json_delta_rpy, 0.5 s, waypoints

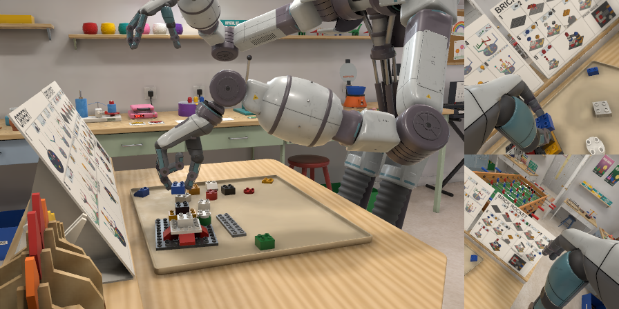R 650 -300 427, 0 0 -100, 100 0 0, 119, tips 21 -14 152, 30 130 154, 6 130 155. L 747 179 97, 0 0 -100, -93 37 0, 12, tips 21 -37 153, 24 -82 154, 9 -55 80. Camera 1064 1140 390, -42 -88 -22, -90 43 -1

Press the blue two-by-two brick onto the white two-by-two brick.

{"right": {"position": {"x": 0.1, "y": -0.1, "z": -0.1}, "rotation": {"roll": -0.1, "pitch": 0.0, "yaw": 0.0}, "thumb": {"thumb_x": -0.1, "thumb_y": 0.0, "thumb_z": 0.0}, "index": {"index_x": 0.0, "index_y": -0.1, "index_z": 0.0}, "middle": {"middle_x": 0.0, "middle_y": -0.1, "middle_z": 0.0}}, "left": {"position": {"x": 21.5, "y": 96.5, "z": 6.6}, "rotation": {"roll": 0.2, "pitch": -0.2, "yaw": 7.7}, "grip": 0.00, "thumb": {"thumb_x": 2.9, "thumb_y": -22.3, "thumb_z": -6.5}, "index": {"index_x": 3.3, "index_y": 23.0, "index_z": -7.1}, "middle": {"middle_x": 0.0, "middle_y": 0.0, "middle_z": -0.1}}}
